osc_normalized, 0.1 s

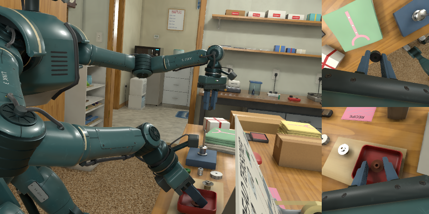R 521 -200 32, 68 20 -71, 27 -96 -1, 36. L 606 291 169, 0 0 -100, -83 -56 0, 26. Base. Camera 409 -873 380, 1 98 -19, 100 1 9

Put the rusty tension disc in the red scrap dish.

[-0.012, -0.003, 0.041, 0.000, 0.001, 0.014, 0.35, 0.000, 0.000, 0.000, 0.000, 0.000, 0.000, 0.78, 0.000, 0.000, 0.000]
